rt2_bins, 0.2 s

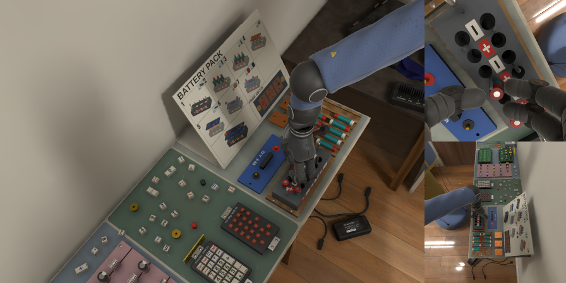R 685 -42 68, -5 4 -100, -99 11 5, 20, tips 0 -22 159, 15 20 160, -15 20 160. Base. Camera 227 318 1092, 53 -15 -83, -40 -91 -9

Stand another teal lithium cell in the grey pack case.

0 129 126 142 128 128 127 221 128 128 128 128 128 128 128 128 128 128 128 128
